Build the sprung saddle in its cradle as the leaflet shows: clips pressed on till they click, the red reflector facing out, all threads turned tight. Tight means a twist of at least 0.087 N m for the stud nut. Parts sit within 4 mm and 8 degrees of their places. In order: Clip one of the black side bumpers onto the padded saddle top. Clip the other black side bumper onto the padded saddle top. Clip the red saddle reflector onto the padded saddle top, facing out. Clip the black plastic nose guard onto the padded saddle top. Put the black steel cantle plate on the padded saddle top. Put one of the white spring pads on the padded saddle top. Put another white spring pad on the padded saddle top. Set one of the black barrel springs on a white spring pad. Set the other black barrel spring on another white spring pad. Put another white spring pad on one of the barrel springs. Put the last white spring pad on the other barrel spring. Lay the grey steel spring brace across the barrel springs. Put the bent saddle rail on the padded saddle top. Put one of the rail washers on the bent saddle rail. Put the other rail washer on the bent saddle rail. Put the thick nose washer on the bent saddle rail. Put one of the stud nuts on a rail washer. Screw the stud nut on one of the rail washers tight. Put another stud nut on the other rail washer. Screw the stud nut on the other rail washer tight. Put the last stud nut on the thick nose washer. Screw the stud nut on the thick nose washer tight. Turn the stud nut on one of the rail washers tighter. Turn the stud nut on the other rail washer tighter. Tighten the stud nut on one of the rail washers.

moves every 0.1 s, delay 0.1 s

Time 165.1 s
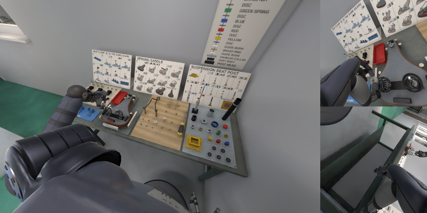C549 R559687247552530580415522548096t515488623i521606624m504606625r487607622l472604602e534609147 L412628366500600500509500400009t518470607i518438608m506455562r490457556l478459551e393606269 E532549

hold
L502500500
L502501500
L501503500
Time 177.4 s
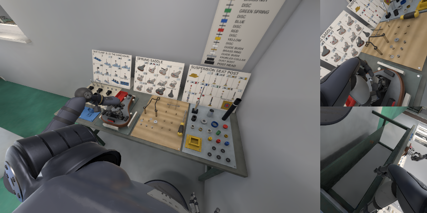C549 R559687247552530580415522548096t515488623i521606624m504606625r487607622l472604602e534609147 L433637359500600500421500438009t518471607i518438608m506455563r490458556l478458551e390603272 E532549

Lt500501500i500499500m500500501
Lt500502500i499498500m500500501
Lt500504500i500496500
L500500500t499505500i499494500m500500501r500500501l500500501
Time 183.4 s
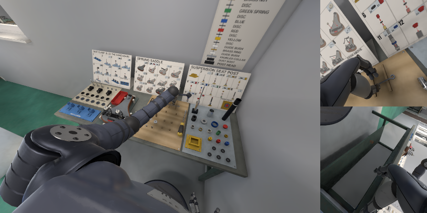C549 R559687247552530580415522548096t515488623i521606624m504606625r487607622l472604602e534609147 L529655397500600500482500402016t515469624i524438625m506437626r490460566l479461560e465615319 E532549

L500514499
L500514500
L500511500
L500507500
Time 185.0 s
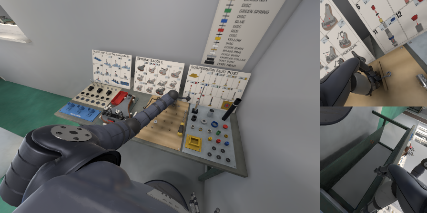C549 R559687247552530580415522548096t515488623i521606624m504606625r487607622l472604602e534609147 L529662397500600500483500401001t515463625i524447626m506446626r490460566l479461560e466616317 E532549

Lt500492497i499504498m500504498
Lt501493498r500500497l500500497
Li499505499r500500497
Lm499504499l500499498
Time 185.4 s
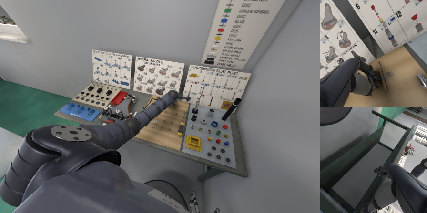C549 R559687247552530580415522548096t515488623i521606624m504606625r487607622l472604602e534609147 L529662397500600500483500401000t515462624i524447626m507446625r490460562l479461556e465616317 E532549

hold
L500499500r500499498l500499499
L499496500
L499490500
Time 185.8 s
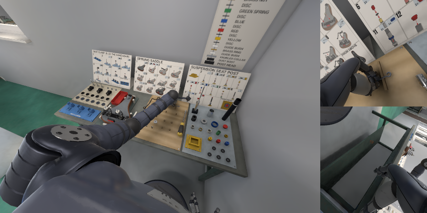C549 R559687247552530580415522548096t515488623i521606624m504606625r487607622l472604602e534609147 L529662397500600500483500401000t515463624i524448626m506447626r490459560l479460554e465616317 E532549

L498483499
L496476499
L488469497500501500500
L479464494
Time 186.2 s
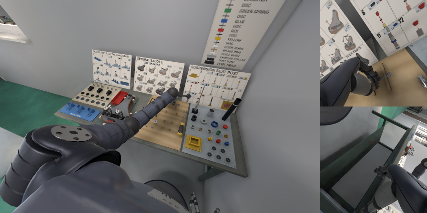C549 R559687247552530580415522548096t515488623i521606624m504606625r487607622l472604602e534609147 L527654396500600500483500401000t515463625i524448626m506447626r490459559l478460554e462615318 E532549

L468465489500501500500
L460468487e461501499
L454473486500501500500
L451477485499502500500
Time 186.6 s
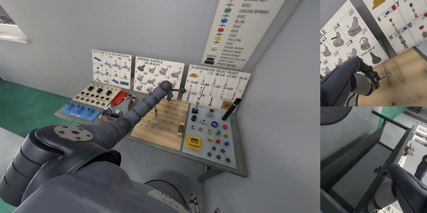C549 R559687247552530580415522548096t515488623i521606624m504606625r487607622l472604602e534609147 L513639392500600501482501402000t515463625i524448626m506447626r490459559l478460554e447616318 E532549

L450481484
L449483484499501500500
L448486484499501500500
L447488484
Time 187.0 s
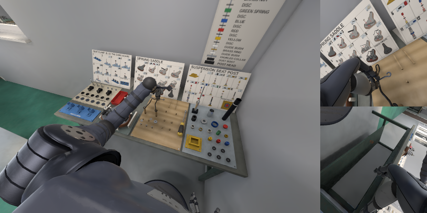C549 R559687247552530580415522547096t515488623i521606624m504606625r487607622l472604602e534609147 L492631385501600501480501402000t515463625i524448626m506447626r490459559l478460554e427615312 E532549

L447490484500502501500
L447491484
L447493483499501500500
L447494483499501500500
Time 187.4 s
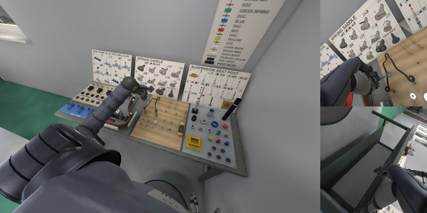C549 R559687247552530580415522547096t515488623i521606624m504606625r487607622l472604602e534609147 L469626378500600501478501403000t515463625i524448626m506447626r490459559l478460554e408610301 E532549

L447495484
L447496484500501500500
L448498484
L449499484499501501500
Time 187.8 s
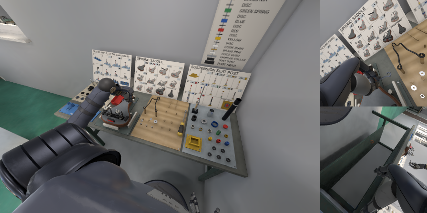C549 R559687247552530580415522547096t515488623i521606624m504606625r487607622l472604602e534609147 L449625372501600501476501403000t515463625i524448626m506447626r490459559l478460554e399608289 E532549

L453500485499501501500
L460502488
L470504491
L480505494
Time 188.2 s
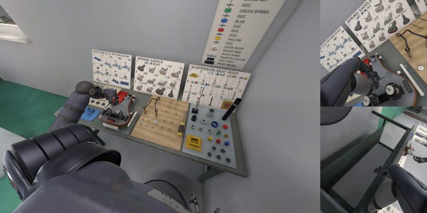C549 R559687247552530580415522547096t515488623i521606624m504606625r487607622l472604602e534609147 L427625366501600501475501403000t515463625i524448626m506447626r490459559l478460554e394607273 E532549

L490504497500501501500
hold
hold
hold
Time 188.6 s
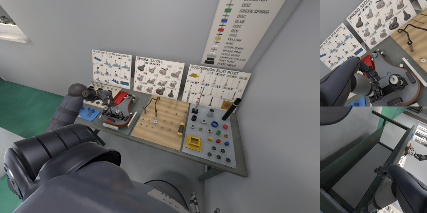C549 R559687247552530580415522548096t515488623i521606624m504606625r487607622l472604602e534609147 L423626364500600501474500403000t515463625i524448626m506447626r490459559l478460554e394607271 E532549

hold
L499500496500499500500
L498501494
L498504495
L499507498
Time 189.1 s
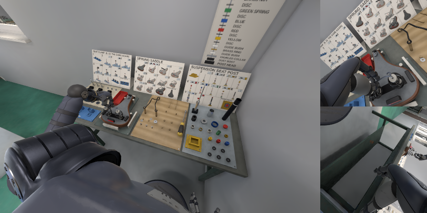C549 R559687247552530580415522548096t515488623i521606624m504606625r487607622l472604602e534609147 L423627363500600501475501403000t515463625i524448626m506447626r490459559l478460554e394608269 E532549

L500510500
L501512500
L501512500
L500509500
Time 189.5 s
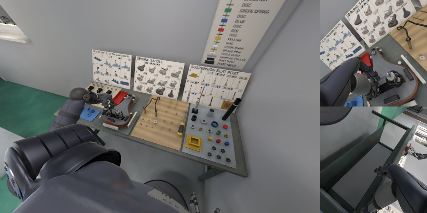C549 R559687247552530580415522548096t515488623i521606624m504606625r487607622l472604602e534609147 L423632363500600500475500403000t515463625i524448626m506447626r490459559l478460554e395609267 E532549

L500505500
hold
hold
hold
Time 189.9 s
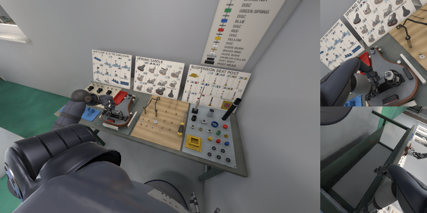C549 R559687247552530580415522548096t515488623i521606624m504606625r487607622l472604602e534609147 L423633363500600501475500403000t515463625i524448626m506447626r490459559l478460554e396610267 E532549

Lt501496499i499502499m500502499
Lt500499500i500501500m500501500
Lt500502500i500498500m500498500
Lt500503500i500497500m500497500
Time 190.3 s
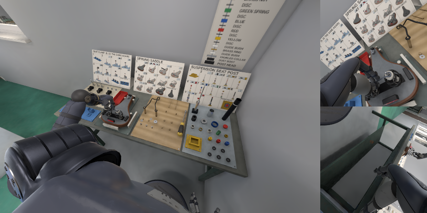C549 R559687247552530580415522548096t515488623i521606624m504606625r487607622l472604602e534609147 L423633363500600501475500403002t515464625i524447626m506446626r490459559l478460554e396610267 E532549

Lt500504500i500495500m500496500
Lm500496500
Lt500501500i500495500m500496500r500500502l500500502
Lt500499500m500498500r500500503l501502503
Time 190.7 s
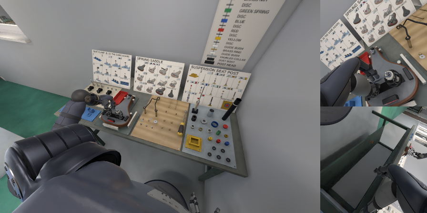C549 R559687247552530580415522548096t515488623i521606624m504606625r487607622l472604602e534609147 L423633363500600500475500403010t515467625i524442626m506442626r490459560l478460554e396610267 E532549

Lr500500504
Ll501501503
L500497500l500500503
L500491500r499500502l500500501
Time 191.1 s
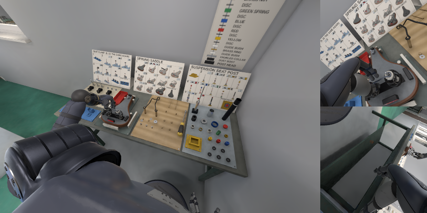C549 R559687247552530580415522548096t515488623i521606624m504606625r487607622l472604602e534609147 L423633363500600500475500403011t515466625i524440626m506441626r490459564l479462558e396610267 E532549

L500484500t500507500i500493500m500493500l500500501
L501477501t500515500i500485500m500484500
L509478507500505500500t500523500i500478500m500477500r500501501
L523488517499513500500i500482500m500481500
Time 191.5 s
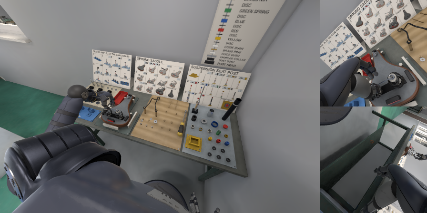C549 R559687247552530580415522548096t515488623i521606624m504606625r487607622l472604602e534609147 L424624364500600501472501404037t515479625i524427626m506426626r490459565l479462559e394607271 E532549

L534498525499521500500t500512499i500489499
L540503528500526500500r500500501
L540505526500528500500
L539505524500529500500
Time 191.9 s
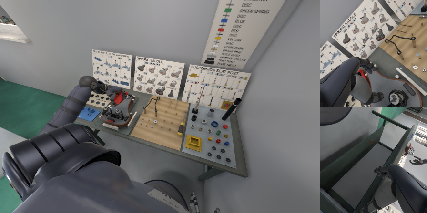C549 R559687247552530580415522548096t515488623i521606624m504606625r487607622l472604602e534609147 L438625373499600500445499417060t515490624i524416625m506415626r490460566l479462559e392602284 E532549

L538506522501529499500
L537506521501529499500e514490540
L537507519501530499500e521495540
L537508518500530499500e529499539
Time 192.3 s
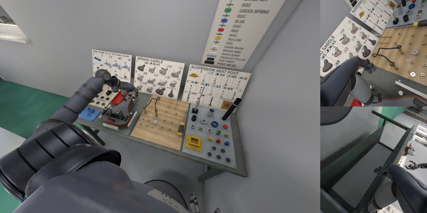C549 R559687247552530580415522548096t515488623i521606624m504606625r487607622l472604602e534609147 L456627383499600500412499452060t515491624i524416625m506415626r490460566l479462559e398595306 E532549

L538509517500529499500
L540509516500529499500
L542510515500529499500
L543511515501529499500
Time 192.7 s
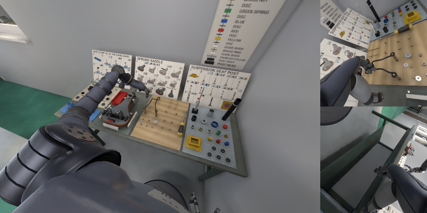C549 R559687247552530580415522548096t515488623i521606624m504606625r487607622l472604602e534609147 L472632390500600499400500494060t515491624i524416625m506415626r490460566l479462559e416596323 E532549

L542511512501526499500
L537510509501521500500
L529510507501515500500
L520510505500510500500
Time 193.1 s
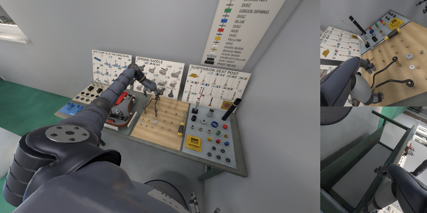C549 R559687247552530580415522548096t515488623i521606624m504606625r487607622l472604602e534609147 L488637395500600500403500526060t515491624i524416625m506415626r490460566l479462559e435595333 E532549

L511508503500506500500
L504504501
hold
hold
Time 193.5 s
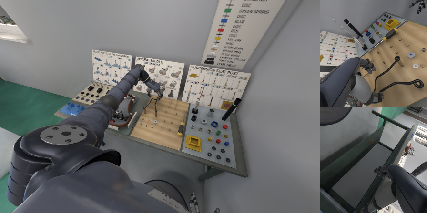C549 R559687247552530580415522548096t515488623i521606624m504606625r487607622l472604602e534609147 L491639395500600500405500531060t515491624i524416625m506415626r490460566l479462559e440594335 E532549

hold
L500507499
L499516499
L499523499
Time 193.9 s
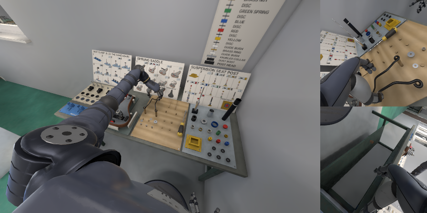C549 R559687247552530580415522548096t515488623i521606624m504606625r487607622l472604602e534609147 L491642395500600500405500531060t515491624i524416625m506415626r490460566l479462559e440595334 E532549

L500524500
L501520500
L500513500
L500506500
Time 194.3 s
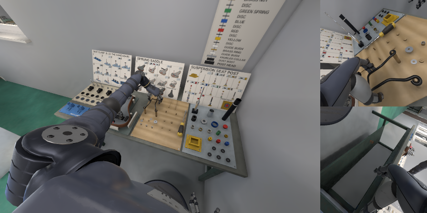C549 R559687247552530580415522547096t515488623i521606624m504606625r487607622l472604602e534609147 L491650395500600500405500531060t515491624i524416625m506415626r490460566l479462559e442597333 E532549

hold
L500500500
Lt500494500i500505500m500505499
Lt500486500i500513500m500512499
Lm500512500
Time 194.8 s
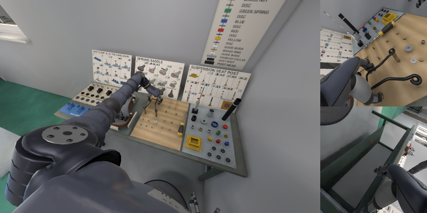C549 R559687247552530580415522547096t515488623i521606624m504606625r487607622l472604602e534609147 L491651395500600500405500531059t515490624i524416625m506416626r490460566l479462559e442597333 E532549

Lt500489500i500512500m500512500
Lt500491500i500511500m500511500
Lt500492500i500504500m500505500
Lt500504500i500505500m500505500
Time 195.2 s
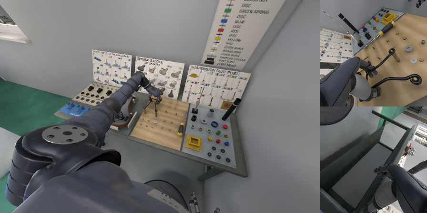C549 R559687247552530580415522548096t515488623i521606624m504606625r487607622l472604602e534609147 L491651395500600500405500531029t515476624i524432625m506431625r490460566l479462559e442597334 E532549

Lt500500499i499501500m500500499
Lt501496499i499504499m500502499r500500498l500499499
Lt501488498i499504499m500503499r500500497l501500497
Lt501489498m500503499
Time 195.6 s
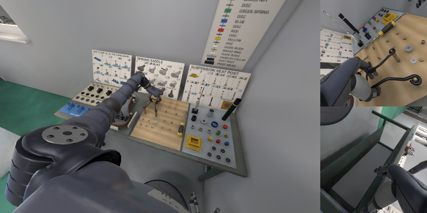C549 R559687247552530580415522548096t515488623i521606624m504606625r487607622l472604602e534609147 L491651395500600500405500531024t515475624i523435625m506435624r490460565l479461559e442597333 E532549

Lt501490498i500505499m500504499r500500497l501499497
Li499506498r500500497l501500497
hold
Li499506499r500500497l500500498
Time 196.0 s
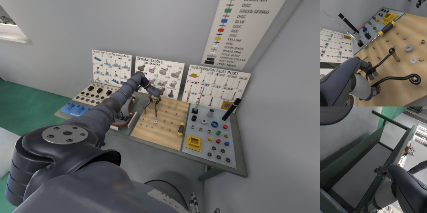C549 R559687247552530580415522548096t515488623i521606624m504606625r487607622l472604602e534609147 L491651395500600500405500531019t515472623i524436625m506440623r490460561l479461555e442597333 E532549

Lt500492498l500500498
L500495500
L500490500r500499497l500499498
L500484499
